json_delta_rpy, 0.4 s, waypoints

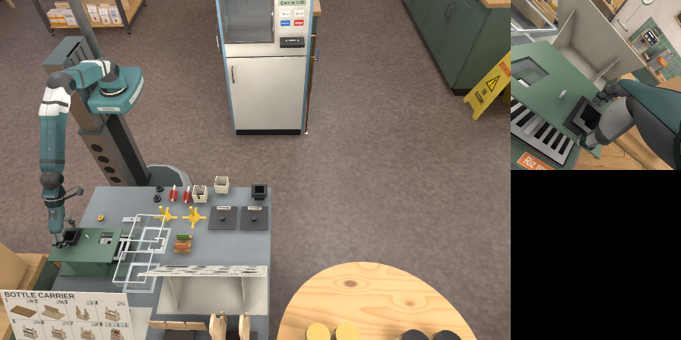R 80 -721 931, -1 -1 -100, 3 -100 0, 73, tips 15 3 125, 24 90 125, 7 92 125. Base. Camera 924 -1305 2067, -10 64 -76, 99 9 -5

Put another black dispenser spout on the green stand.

{"arm": {"position": {"x": -2.0, "y": 68.9, "z": 22.3}, "grip": 0.78, "thumb": {"thumb_x": 0.1, "thumb_y": -0.8, "thumb_z": 0.0}, "index": {"index_x": 0.0, "index_y": 1.5, "index_z": 0.0}, "middle": {"middle_x": 0.0, "middle_y": -0.5, "middle_z": 0.0}}, "base": {"forward": -0.3, "left": 0.0, "turn_left": 0.0}}
